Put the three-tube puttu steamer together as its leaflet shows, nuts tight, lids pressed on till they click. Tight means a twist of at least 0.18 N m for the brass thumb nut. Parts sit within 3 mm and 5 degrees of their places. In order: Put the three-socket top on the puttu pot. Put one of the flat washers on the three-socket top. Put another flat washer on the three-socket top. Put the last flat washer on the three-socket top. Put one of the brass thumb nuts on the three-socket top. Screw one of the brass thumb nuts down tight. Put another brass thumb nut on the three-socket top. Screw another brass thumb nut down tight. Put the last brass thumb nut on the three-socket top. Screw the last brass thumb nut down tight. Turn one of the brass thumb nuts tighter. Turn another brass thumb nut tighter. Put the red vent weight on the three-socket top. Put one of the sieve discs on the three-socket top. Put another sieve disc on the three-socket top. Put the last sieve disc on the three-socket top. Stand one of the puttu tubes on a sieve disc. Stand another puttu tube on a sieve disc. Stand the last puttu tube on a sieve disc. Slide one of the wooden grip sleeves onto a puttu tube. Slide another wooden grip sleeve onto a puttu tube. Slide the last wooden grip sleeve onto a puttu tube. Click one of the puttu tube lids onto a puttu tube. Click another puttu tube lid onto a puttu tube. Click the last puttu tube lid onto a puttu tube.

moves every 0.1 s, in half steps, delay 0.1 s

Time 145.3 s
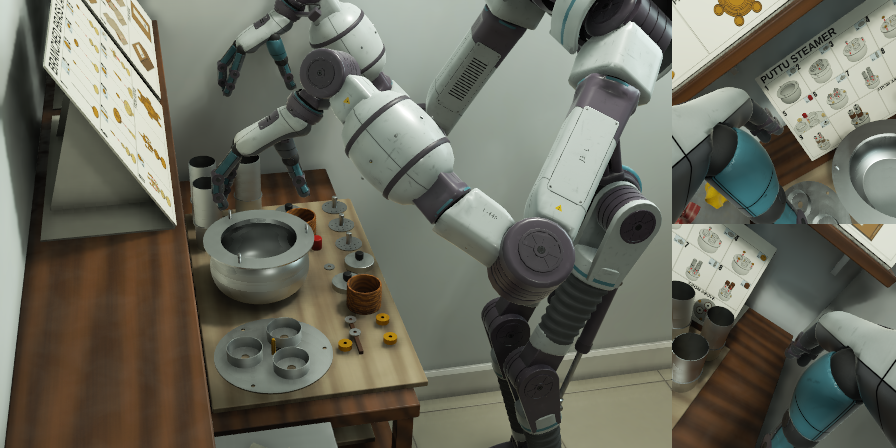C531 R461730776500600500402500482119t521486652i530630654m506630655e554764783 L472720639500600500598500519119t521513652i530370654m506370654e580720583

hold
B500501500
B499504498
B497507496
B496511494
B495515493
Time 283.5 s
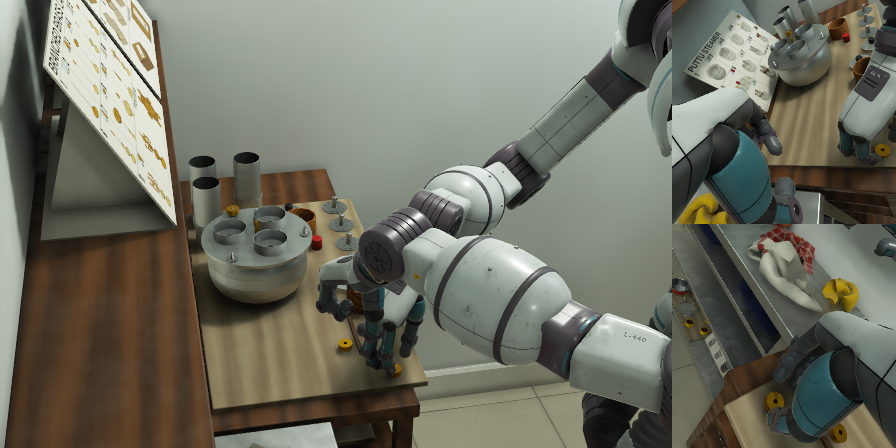C531 R529784602500600500431500428032t522532653i534584654m509584654e599756719 L509744571500600500566500425018t524468633i525415635m509445593e612695478

R502526501
R500516500
hold
hold
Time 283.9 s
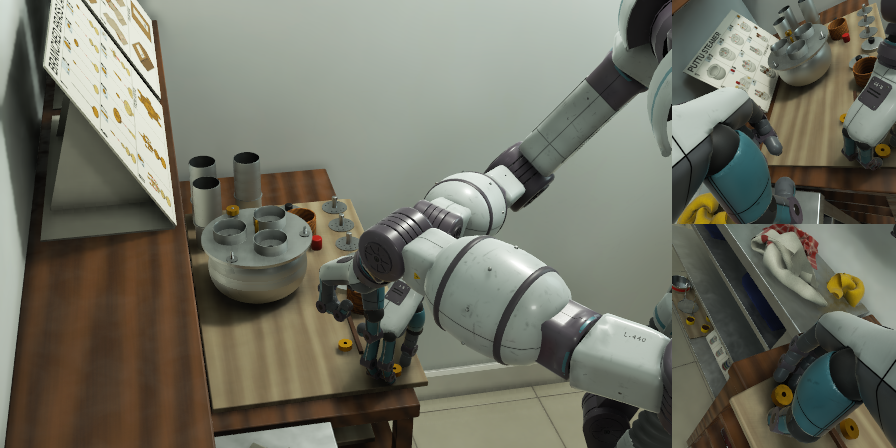C531 R530787602500600500431500428032t522532653i534584654m509584654e600757719 L509744571500600500566500425018t524468633i525415635m509445593e612695478

Rt500502500m500499500
Rt500505500i500496500m500495500
hold
Rt500505500i500496500m500495500
Rt500505500i500496500m500495500 L498500499
Rt500505500i500496500m500495500
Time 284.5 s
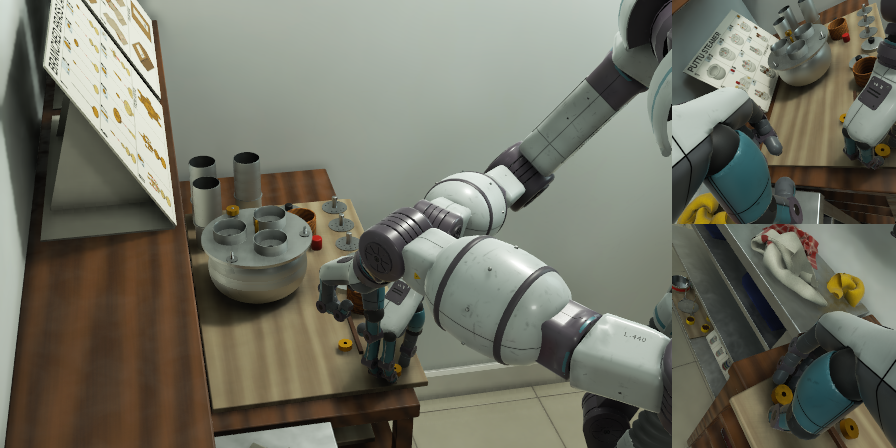C531 R530787602500600500431500428023t522536654i534580654m509579654e600757719 L509744571500600500566500425018t524468633i525415635m509445593e612695478

Rt500506499i500496500m500498500
Rt500501499i500496500m500501499
Rt500503499i499500500m500498499
Rt500507498i499499499m500496499
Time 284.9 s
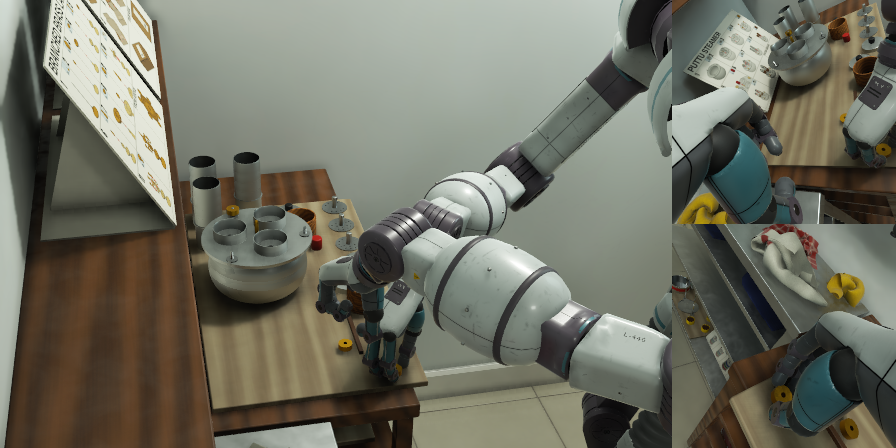C531 R530787602500600500431500428019t522538653i534576655m509578654e600757719 L509744571500600500566500425018t524468633i525415635m509445593e611695478

Rt500509498m500495499
Rt500509498i500497499
R498498499
R495486502
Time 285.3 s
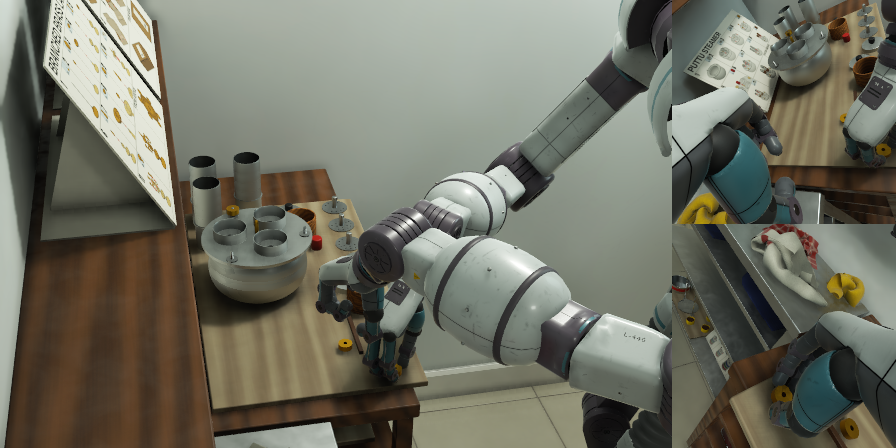C531 R530787602500600500431500428018t522539653i534577654m509577655e600757719 L509744571500600500566500425018t524468633i525415635m509445593e611695478

R489470506500498500500
R472458518500494500500m499495498
R453456531500490500500t500509498e459464527
R434458544498486499500
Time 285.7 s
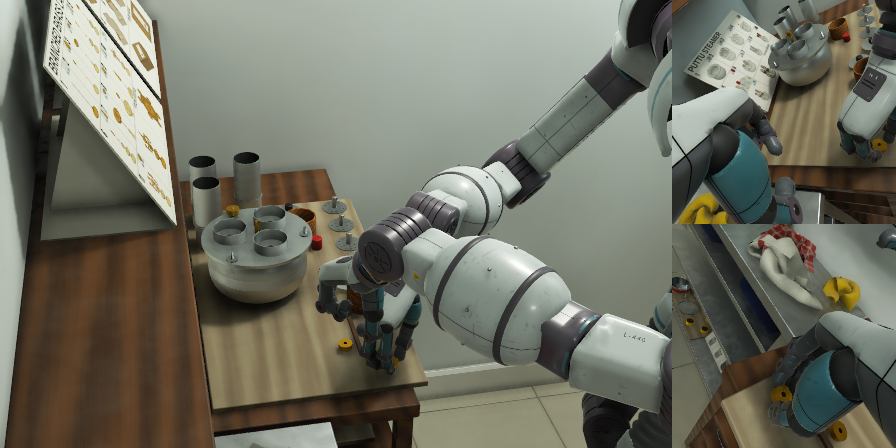C531 R526781604500600500433500426018t522539653i534577654m509577655e595753722 L509744571500600500566500425018t524468633i525415635m509445593e611695478

R420456554498482499500t501510498i499496499m500494498
R412456559498482499500
R409454560500482500500
R411456560500482500500
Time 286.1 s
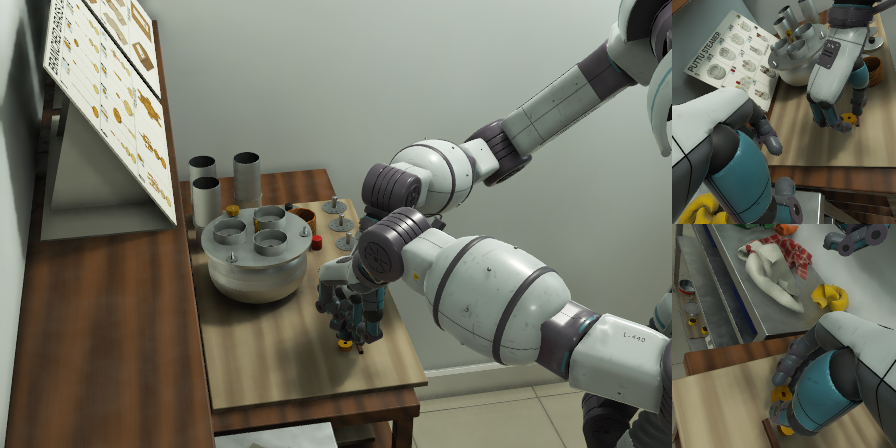C531 R510772615500600500442500419017t522539654i533577654m509577655e585742729 L509744571500600500566500425018t524468633i525415635m509445593e611695478

R411454560500482500500
R409454560498482499500
R409452560498482499500
R409454560500482500500
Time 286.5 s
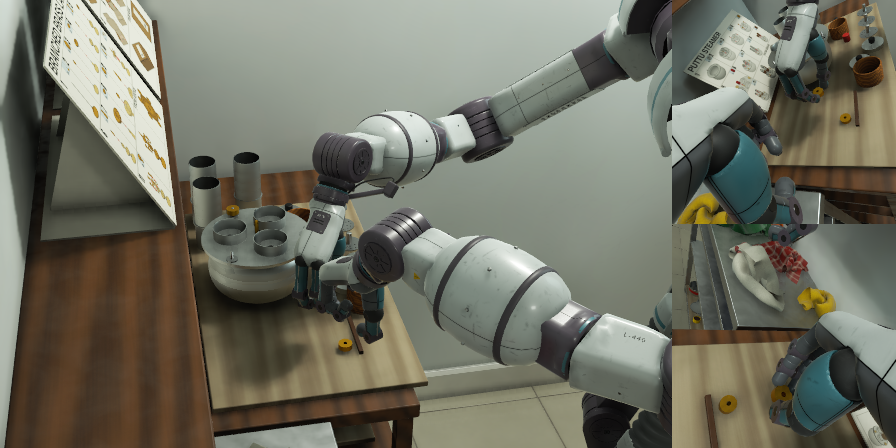C531 R492763627500600500453500412017t522539654i533577654m509577655e576731732 L509744571500600500566500425018t524468633i525415635m509445593e611695478

R411454560500482500500
R410454558500482500500
R412454559500482500500
R415456556501484503500
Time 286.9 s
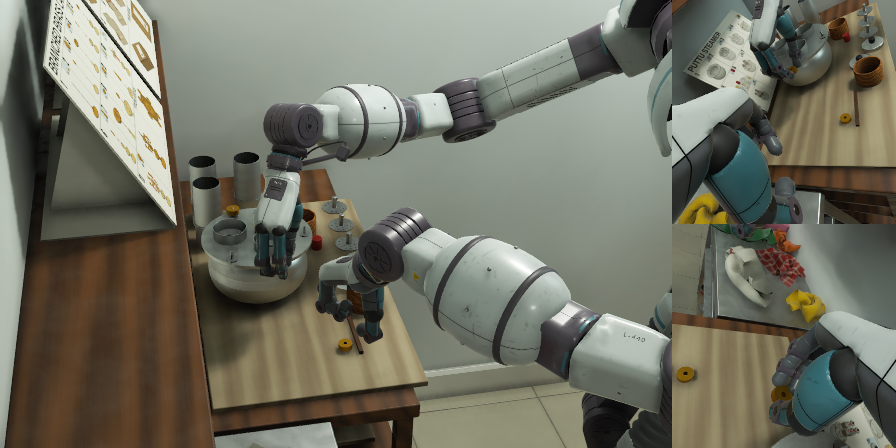C531 R474754639500600499465500406017t522539654i533577654m509577655e567720730 L509744571500600500566500425018t524468633i525415635m509445593e611695478

R420464554502486501500
R434484543502488501500
R450504532500490500500
R472522518
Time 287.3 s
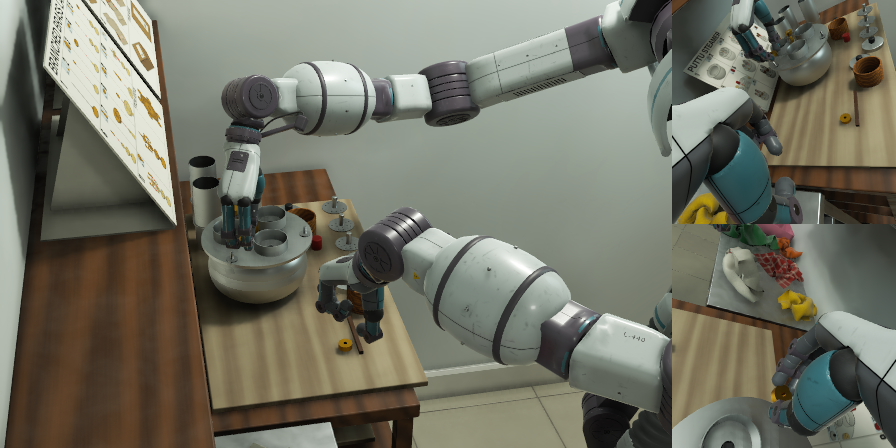C531 R459749649500600500475500403017t522539654i533577654m509577655e560711725 L509744571500600500566500425018t524468633i525415635m509445593e611695478

R488520508
R499514502
R502506501t499509497
hold
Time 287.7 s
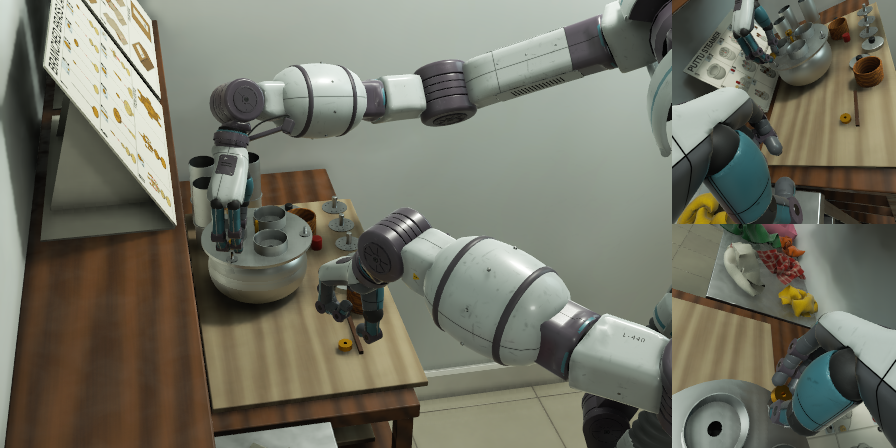C531 R457752651501600500476500403017t522539654i533577654m509577655e559712724 L509744571500600500566500425018t524468633i525415635m509445593e611695478

hold
hold
R497502497501500503500
R497506492500500504500
